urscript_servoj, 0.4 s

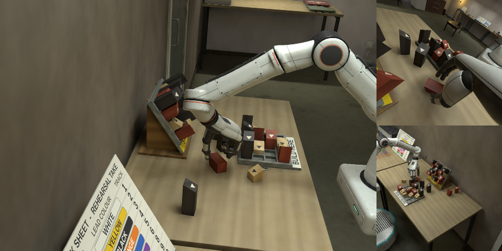R joints 5 43 81 -58 104 129, 602 -171 62, 8 -16 -98, -90 -44 0, 59, tips 21 26 177, 33 107 178, 9 106 178, -14 57 94, -30 55 85. Torso joints 508. Base. Camera 698 1163 814, 1 -90 -44, -100 -4 6
servoj([0.0829, 0.7484, 1.4100, -1.0160, 1.8149, 2.2435])
rq_move(145)
set_thumb([0.021, 0.026, 0.177])
set_index([0.033, 0.107, 0.178])
set_middle([0.009, 0.106, 0.178])
set_ring([-0.014, 0.057, 0.094])
set_little([-0.030, 0.055, 0.085])
set_torso([0.508])
set_base([0.000, 0.000, 0.0000])

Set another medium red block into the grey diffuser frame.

servoj([0.0844, 0.7891, 1.4195, -0.9865, 1.7476, 2.2943])
rq_move(168)
set_thumb([0.022, 0.031, 0.177])
set_index([0.033, 0.100, 0.178])
set_middle([0.009, 0.099, 0.178])
